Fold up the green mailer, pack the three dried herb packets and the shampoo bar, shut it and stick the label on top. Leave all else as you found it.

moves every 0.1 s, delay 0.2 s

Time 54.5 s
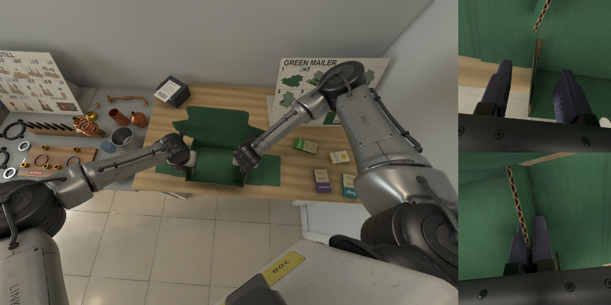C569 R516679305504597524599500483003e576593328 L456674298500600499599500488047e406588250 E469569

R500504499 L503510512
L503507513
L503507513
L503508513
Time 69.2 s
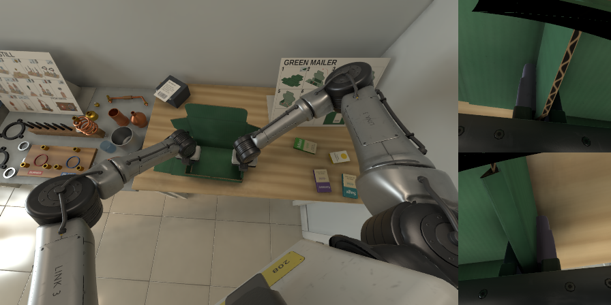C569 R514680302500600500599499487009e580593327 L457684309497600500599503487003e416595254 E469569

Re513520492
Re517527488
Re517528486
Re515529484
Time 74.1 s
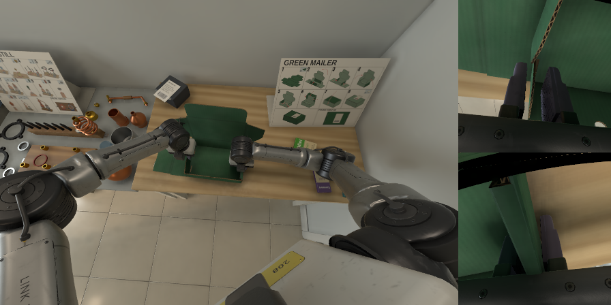C569 R514682302509600499599491487017e590643290 L455665310499600500599501486020e410583254 E469569

R498500499 L445501507500500499500
R499500499500500501508 L445513506e488508488
R499501499500500500508 L447522505
L456533505
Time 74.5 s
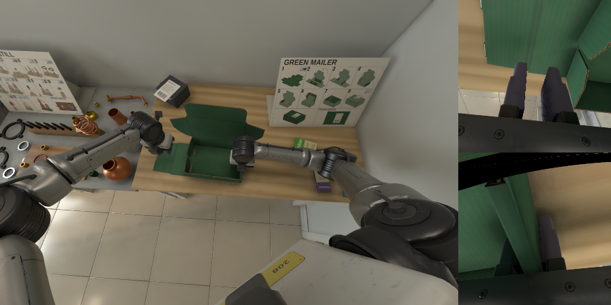C569 R514682302506600499599494487015e591642289 L433661313500600500599500486020e401580247 E469569

R500501500500500500508 L463541504
L473537503
R500501500500500500508 L480527502
L490515502
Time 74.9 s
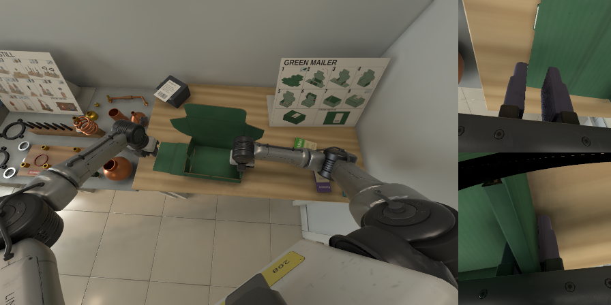C569 R514682302505600499599495486012e592642289 L414677315501600499599499486020e401592244 E469569

R500501500500500500508 L497506501
hold
hold
R500501500500499499490 L500506502500501500480
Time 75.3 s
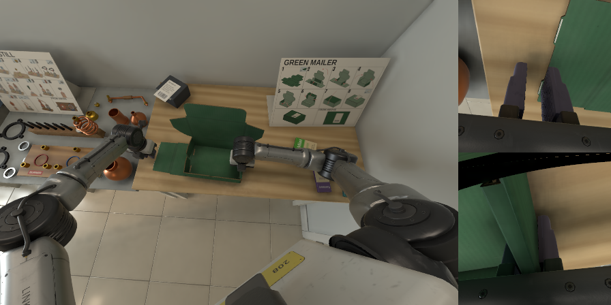C569 R513682302505600499599495486011e592642289 L411681315500600500599500486020e402595244 E469569

L501512504
L503514503
L504511501
L504508500
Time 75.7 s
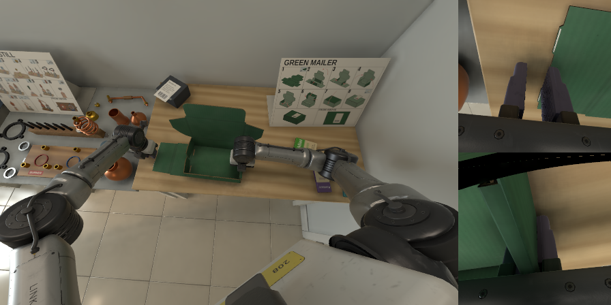C569 R513682302503600499599497487010e592642289 L411684316500600500599500485017e404597245 E469569

L504505499
L507503498e501498502
L508502498
L508501499
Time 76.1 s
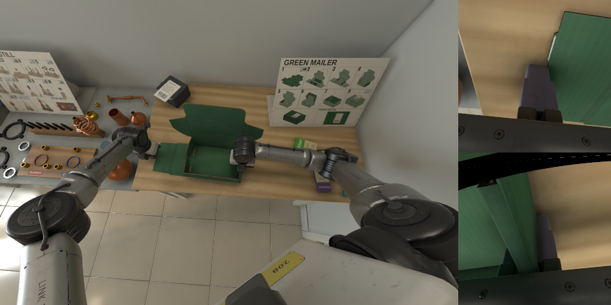C569 R513682302503600499599497487010e592642289 L413686316500600500599500486000e406599246 E469569

L508499499
L508494499
L507488499
L508481499499501495500
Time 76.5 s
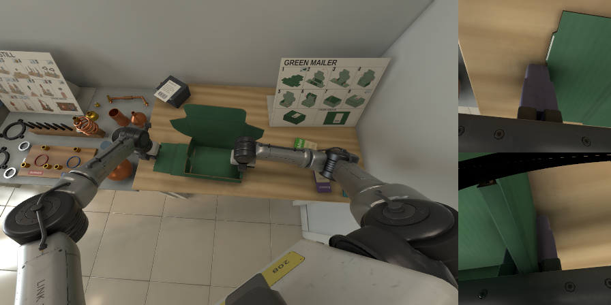C569 R514682302503600499599497487010e593642289 L414686316499600500599501486000e406598246 E469569

L511476499499501491500
L515473499499500490500
L519475498499500492500
L523482497499501494500e495489499
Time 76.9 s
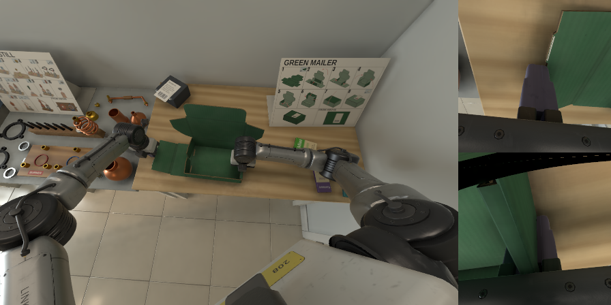C569 R514682302503600499599497487010e593642289 L416677316506600499599494486000e402594245 E469569

L522490497499501496500e499492502
L515496498
L508500499500500498500
hold
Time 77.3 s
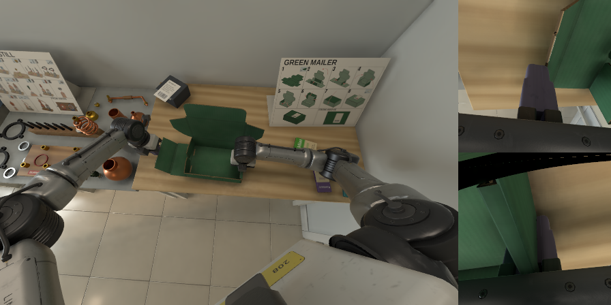C569 R514682302503600499599497487009e593642289 L424670315513599498598487486000e400589244 E469569

hold
L498503500
L492504501
L485509502500500501500
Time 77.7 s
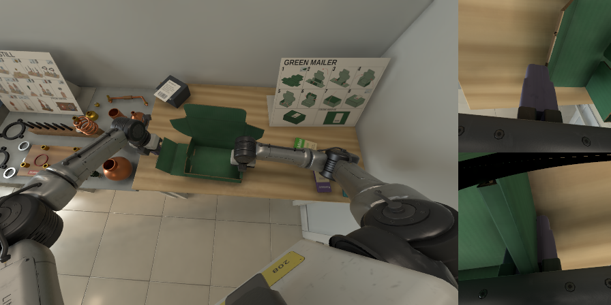C569 R514682302503600499599497487009e593642289 L424669315514599498598486486000e400589244 E469569

L480513503500500502500
L480516503500500502500
L482517502500500502500
L487518501
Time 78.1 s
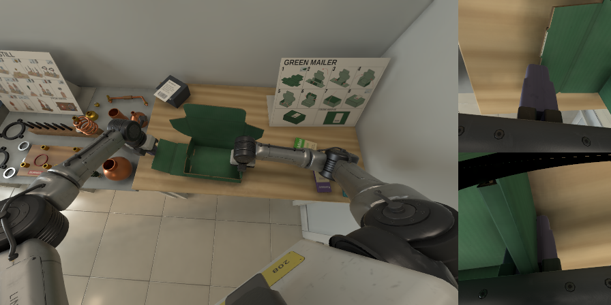C569 R513682302503600499599497487009e593642289 L416675316512599498598488486000e401593244 E469569

L492518501
L496511500
L499504500
hold
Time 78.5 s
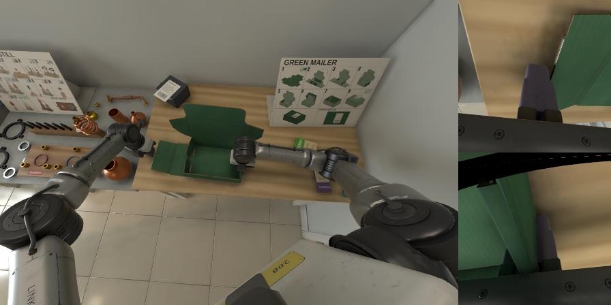C569 R513682302503600499599497487009e592642289 L412681316511599498598489486000e404597245 E469569

L500500500
hold
L503502499
L507504499
L508503498
L506499499
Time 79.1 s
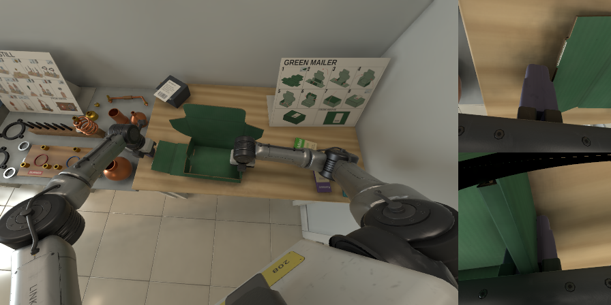C569 R513682302503600499599497487009e592642289 L413681316511599498598489486000e404598245 E469569

L505494499
L507490498
L511486498500501499500e494487500
L514485497500501498500
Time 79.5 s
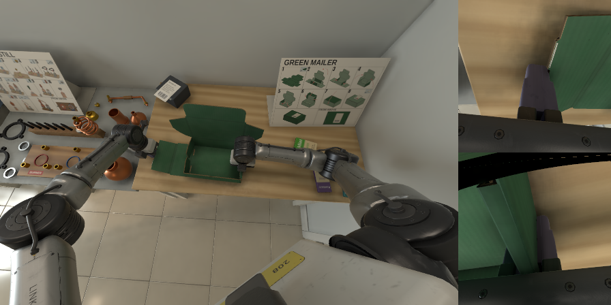C569 R513682302503600499599497487009e593642289 L415680316510599498598490486000e403596244 E469569

L517485497500500497500
L518488497499500497500
L516491497
L512494497
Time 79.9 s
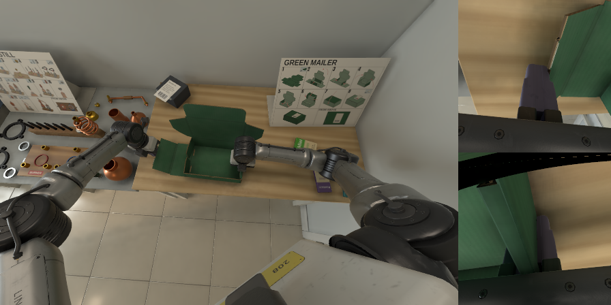C569 R513682302503600499599497487009e593642289 L421674315513599499598487486000e400591244 E469569

L508497498
R501502499
hold
hold
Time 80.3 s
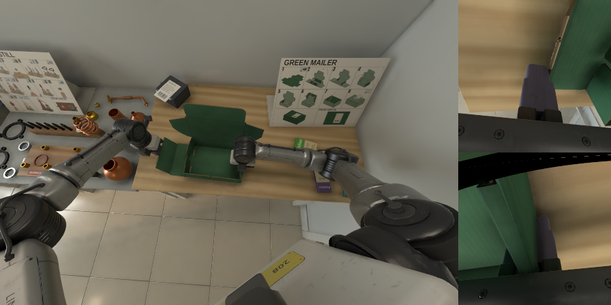C569 R513682302503600499599497487009e593642289 L424671315513599498598486486000e400590244 E469569

L501501499500500500540
L501501499500500500540
L500501499500500500540
L500501499500500500540
L501501499500500500540
L501501499499500499540
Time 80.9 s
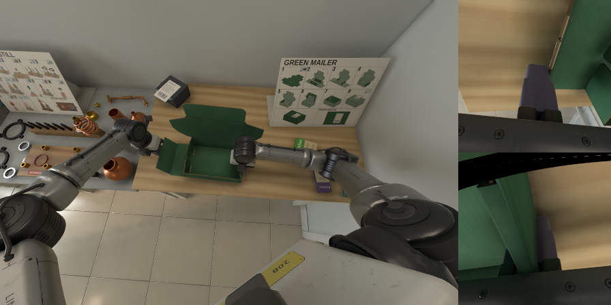C569 R513682302503600499599497487009e593642289 L424671315513599498598487486003e400590244 E469569

L501502499499500499540
L501502499500501500540
L501501499500501500540
L500500499500500500537
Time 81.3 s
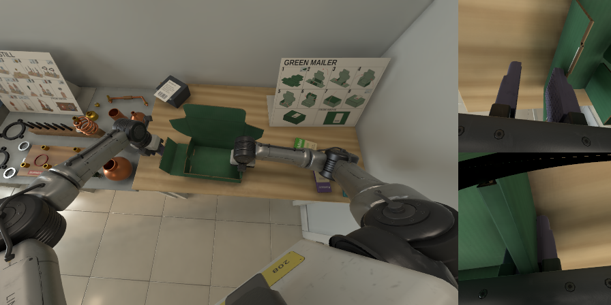C569 R513682302503600499599497487009e593642289 L425671314514599498598486486039e400590244 E469569

hold
hold
hold
hold
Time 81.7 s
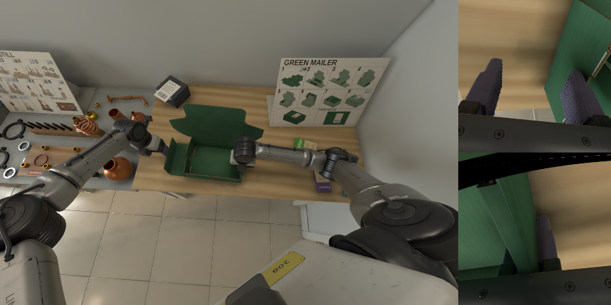C569 R513682302503600499599497487009e593642289 L425671314514599498598486486071e400590244 E469569

L500505500499500498500
L500512500499500494500
L500519500500501496500
L498525500501501504500
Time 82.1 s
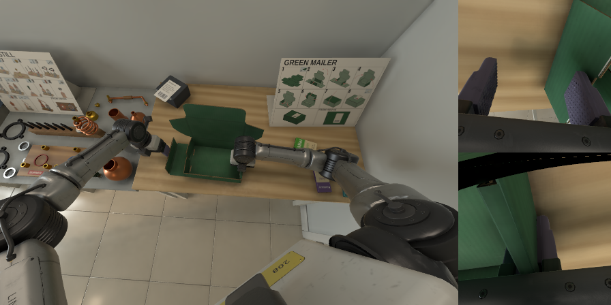C569 R513682302503600499599497487009e593642289 L424672315516599497598483486076e400591244 E469569

L496527500501500511500
L495526500502500515500e513503512
L497521500502500514500
L501513499
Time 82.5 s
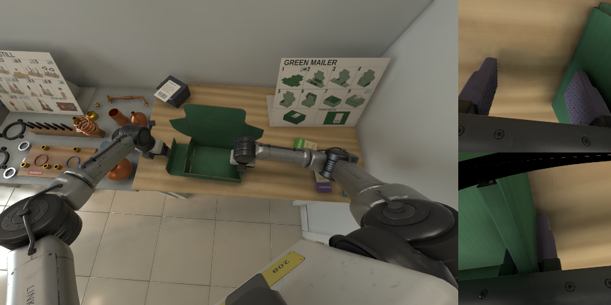C569 R513682302503600499599497487009e593642289 L423682315510600499599490486076e403596245 E469569

L504506499
L507503499
L508500499499501499500
L507498499499501496500
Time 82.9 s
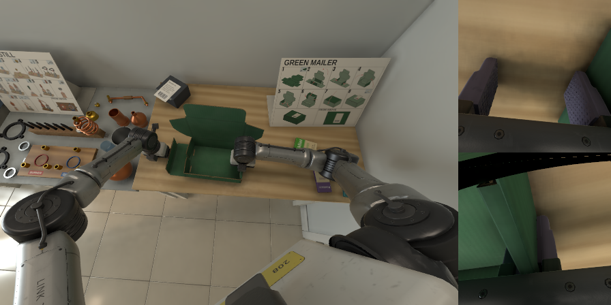C569 R513682302503600499599497487009e593642289 L422686315500600500599500486075e406597247 E469569

L507495499499501492500
L508493499498500487500
L509492498498501484500
L511491498498501482500
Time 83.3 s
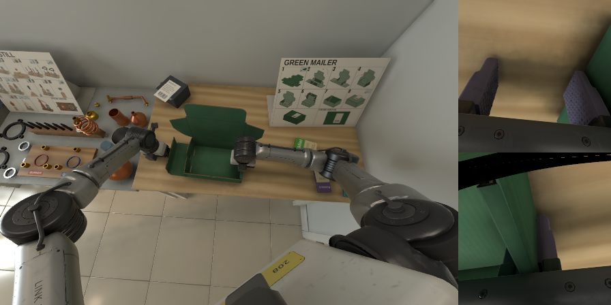C569 R514682302503600499599497487009e593642289 L423684315511599498598489486074e405598246 E469569

L511492498498501486500
L508497499
L505500499500501498500
hold
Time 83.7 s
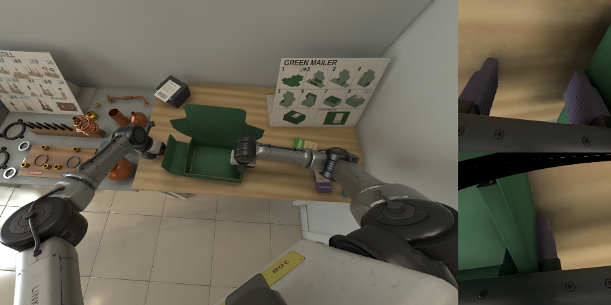C569 R514682302503600499599497487010e593642289 L426681314528596496595471486075e404600244 E469569

hold
hold
L513496498498501489471
L523491497497501479500
L532487495497500476500
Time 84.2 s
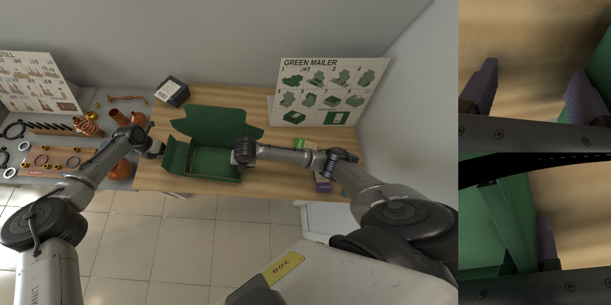C569 R514682302503600499599497487010e593642289 L426681314530595496594470486074e404601243 E469569

L536486495497500478500
L537488494497501481500
L534490495497501484500e505508500
L530490495498500488500e501504499
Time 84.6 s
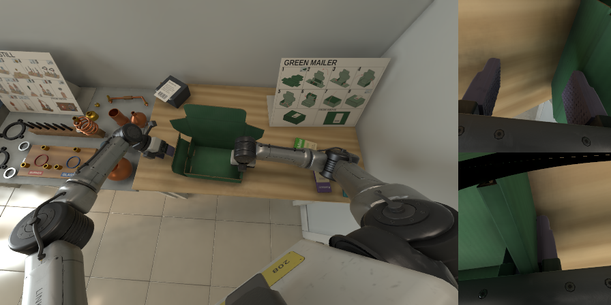C569 R514682302502600499599497487010e593642289 L438674313560580492579440489061e405606241 E469569

L526490496499500494500
L523487496500501500500
L522485497501501506500
L520490497501500512500
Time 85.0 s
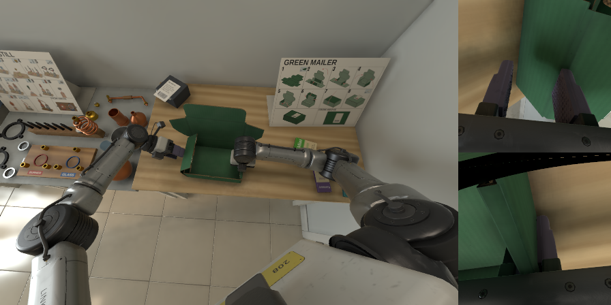C569 R513682302502600499599497487010e593642289 L448670311571570490569429490046e405607241 E469569

L518497498502500517500
L514503498503500522500
L510507498503500525500
L507511498503500526500e512474521
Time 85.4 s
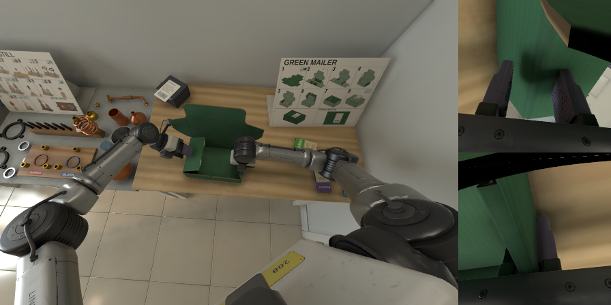C569 R513682302502600499599497487010e593642289 L457666310559581491580441488046e403601242 E469569

L505515499503500525500e517478522
L501519500503500524500e521484521
L497520500503500522500
L496513500502500514500
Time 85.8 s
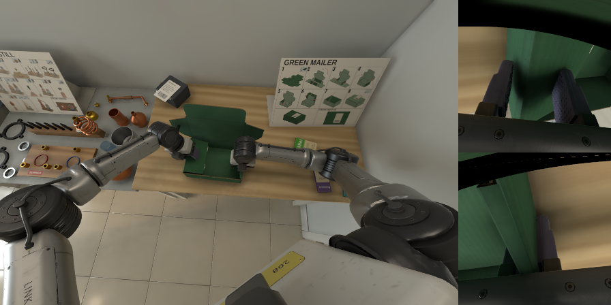C569 R513682302502600499599497487010e593642289 L460670309526596496595474486046e407590250 E469569

L498505500501500506500
L498501500
hold
L499501500500500500460
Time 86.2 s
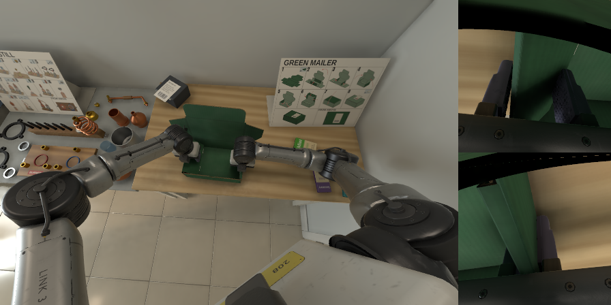C569 R513682302503600499599497487010e592642289 L460676310506600499599494486046e413588255 E469569

L497504500500500503460
L495508500501500505460
L494510500501500504500
L495510500
